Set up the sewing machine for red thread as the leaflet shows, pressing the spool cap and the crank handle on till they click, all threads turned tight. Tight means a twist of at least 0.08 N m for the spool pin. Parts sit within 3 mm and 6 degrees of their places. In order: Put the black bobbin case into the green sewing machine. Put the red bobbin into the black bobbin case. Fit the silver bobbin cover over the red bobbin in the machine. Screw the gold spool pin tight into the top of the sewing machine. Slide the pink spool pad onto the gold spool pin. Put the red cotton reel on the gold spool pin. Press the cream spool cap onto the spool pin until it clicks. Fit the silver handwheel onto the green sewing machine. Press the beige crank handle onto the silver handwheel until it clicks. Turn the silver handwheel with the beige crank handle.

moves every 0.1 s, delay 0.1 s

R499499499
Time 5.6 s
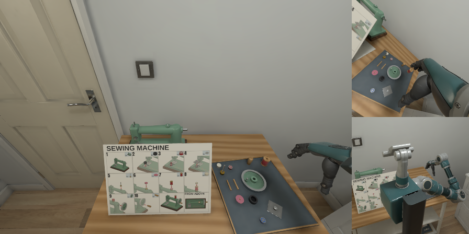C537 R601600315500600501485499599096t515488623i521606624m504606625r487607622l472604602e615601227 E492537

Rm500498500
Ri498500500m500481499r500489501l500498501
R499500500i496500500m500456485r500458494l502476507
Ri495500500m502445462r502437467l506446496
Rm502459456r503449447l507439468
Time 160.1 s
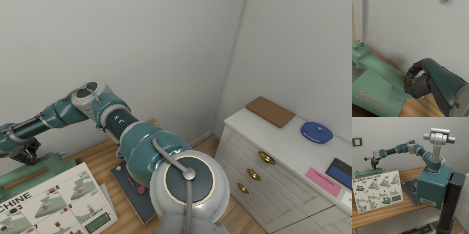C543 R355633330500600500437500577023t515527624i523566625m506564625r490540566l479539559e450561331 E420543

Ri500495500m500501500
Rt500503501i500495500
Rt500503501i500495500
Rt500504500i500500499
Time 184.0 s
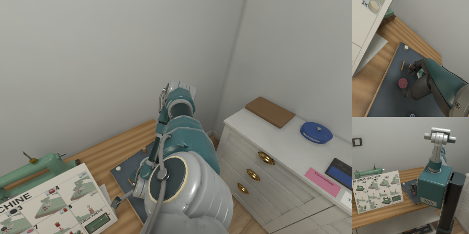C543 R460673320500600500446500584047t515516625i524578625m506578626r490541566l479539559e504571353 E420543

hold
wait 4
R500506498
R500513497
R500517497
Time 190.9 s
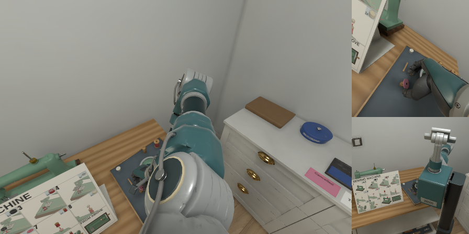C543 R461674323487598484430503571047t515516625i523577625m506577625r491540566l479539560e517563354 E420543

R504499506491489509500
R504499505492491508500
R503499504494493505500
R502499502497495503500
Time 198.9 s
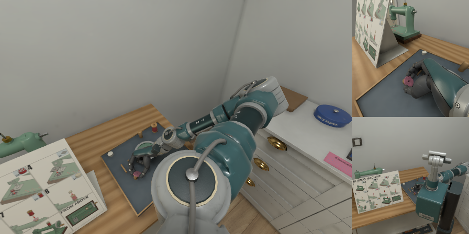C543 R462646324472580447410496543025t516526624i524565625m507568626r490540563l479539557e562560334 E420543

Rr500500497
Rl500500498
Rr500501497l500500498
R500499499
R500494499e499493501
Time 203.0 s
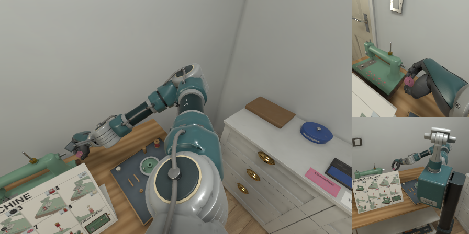C543 R401628336458589482427478565025t514526624i524564625m506567625r490543556l478542551e511560354 E420543

R451477502508511493500
R452476500506513492500
R453476499505514490500e436498484
R457477496504514489500e436492479
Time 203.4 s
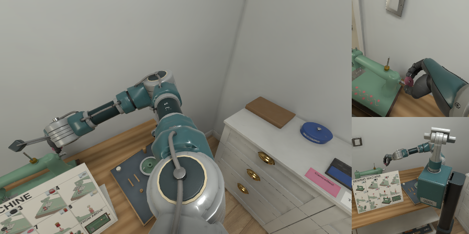C543 R380619337466594497436479574025t514526624i524564625m506567625r490543556l478542551e488563352 E420543

R462479494503515489500
R468482491500515489500
R473485489498515489500
R476488488498514488500
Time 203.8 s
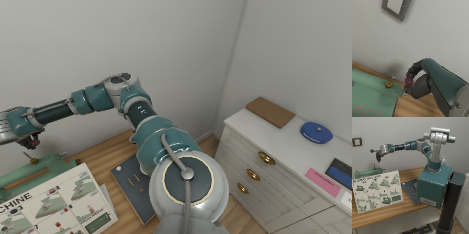C543 R365612336480598505449485585025t514526624i524564625m506567625r490543556l478542551e463560342 E420543

R479493487498513489500
R485505488498510492500t501510498i499497499m501493498
R492515492498507495500
R498516497
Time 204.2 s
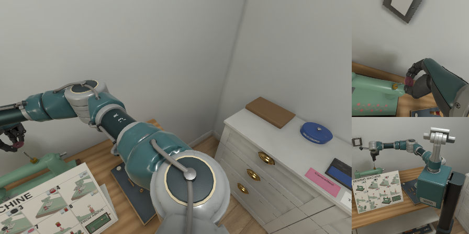C543 R355610331499600503466497594025t514526624i524564625m506567625r490543556l478542551e446559328 E420543

R501510499
R502505499
R501501499
hold
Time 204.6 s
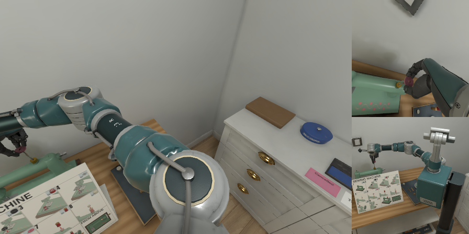C543 R355615330501600501469499595025t515526624i524564625m507567625r490543556l478542551e444561325 E420543

hold
hold
hold
Rt502511498m499494498
hold
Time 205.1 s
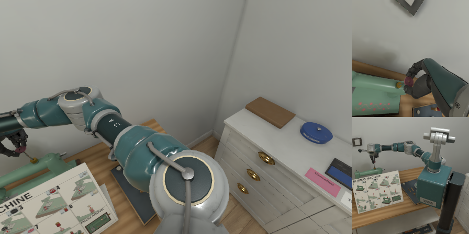C543 R355615330501600502469499595025t515526624i524564625m507567625r490543556l478542551e444561325 E420543

R502498498
hold
hold
hold
R502500499501500499500
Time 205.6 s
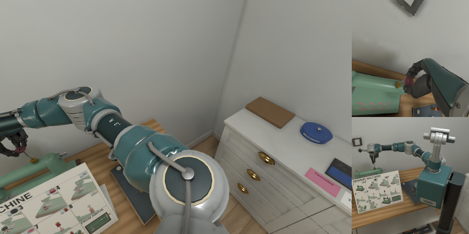C543 R355615330501600502469499595025t516526624i524565625m506567625r490543556l478542551e444561325 E420543

R502503499501500497500
R501504499501500496500
R501505499501500497500t499510498m500493498
R501505499
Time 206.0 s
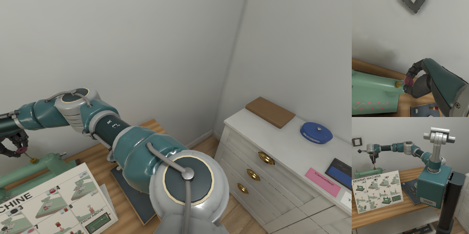C543 R355616331504600503469499595025t516526624i524565625m506567625r490543556l478542551e443561324 E420543

R502505499
R501505499
R501505499
R501507499
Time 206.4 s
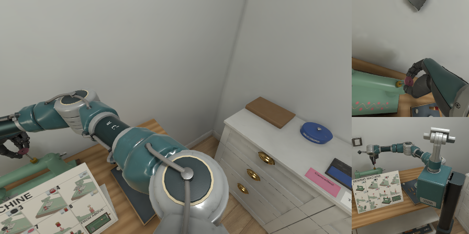C543 R355618331505600503469499595025t515526625i523564625m506567625r490543556l478542551e442563323 E420543

R501499499
hold
hold
hold
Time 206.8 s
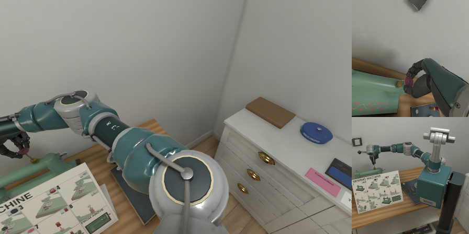C543 R355618331506600503469499595025t515526625i523564625m506567626r490543556l478542551e443563323 E420543

hold
hold
R502499498
hold
R502500499
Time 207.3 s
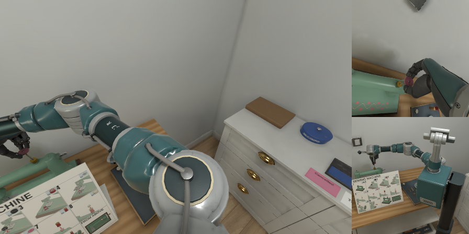C543 R355618331505600503469499595025t515526625i524565625m506567626r490543556l478542551e443563323 E420543

R502501500
R501501499
hold
R501500498
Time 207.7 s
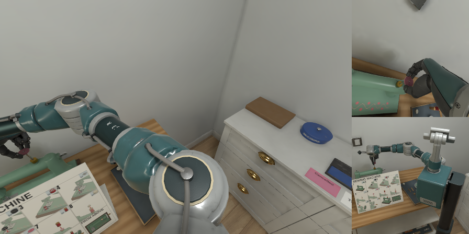C543 R355619331506600503469499595025t516526625i524564625m506567626r490543556l478542551e443563323 E420543

hold
R502500497
hold
R503500498
R503500499
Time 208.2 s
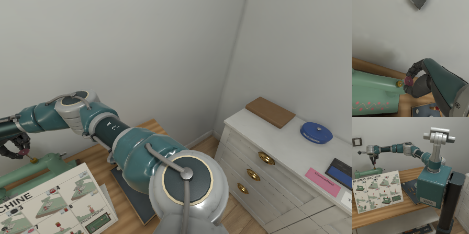C543 R355619330505600503469499595025t516526625i524565625m506567626r490543556l478542551e443563323 E420543

R502500500
hold
R501500499
hold
Rt498510498i499496500m500493497
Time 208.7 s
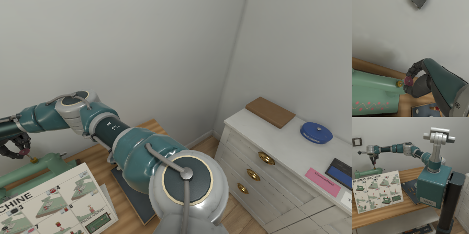C543 R355619331506600503469499595025t516526625i524565625m506567626r490543556l478542551e443563323 E420543

hold
hold
R502500498
R502502498
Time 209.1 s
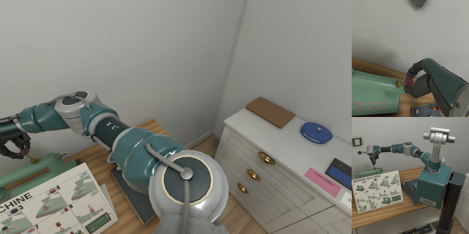C543 R355619331506600503469499595025t515526625i523565626m506567625r490543556l478542551e443563323 E420543

R502504499
R502505499
R502506499
R502506499
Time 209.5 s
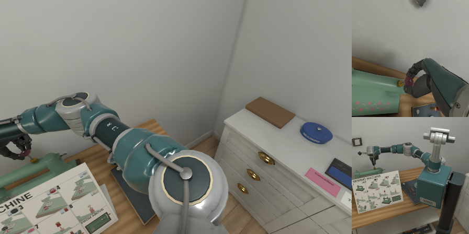C543 R355621331505600503469499595025t515526625i523565626m506567625r490543556l478542551e443564323 E420543

R502506499
R502506499
R502506499
R502506499
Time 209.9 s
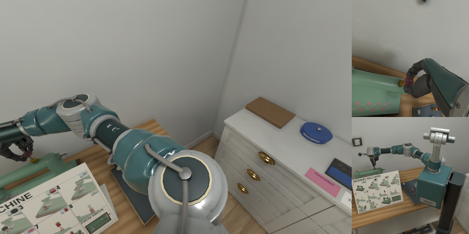C543 R355624331505600503469499595025t515526625i523565626m506567625r490543556l478542551e443565323 E420543

R502505499
R502505499
R502506499
R502506499
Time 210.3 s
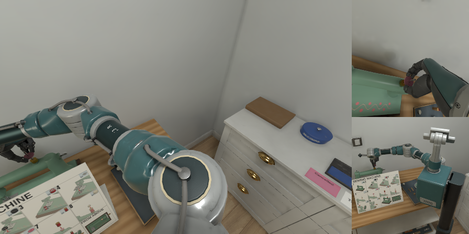C543 R355626331505600503469499595025t515526625i523565626m506567625r490543556l478542551e443566323 E420543

R502506499
R502506498
R502506498
R502506499
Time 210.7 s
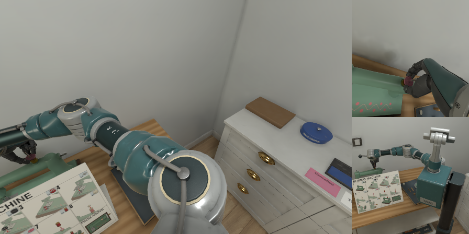C543 R355628331505600503469499595025t515526625i523565626m506567625r490543556l478542551e442568322 E420543

R502506499
R502506499
R502506499
R502505499
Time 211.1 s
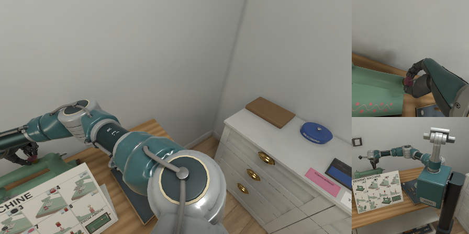C543 R355631331505600503469499595025t515526625i523565626m506567625r490543556l478542551e442569322 E420543

R502504499
hold
hold
R501499499
hold
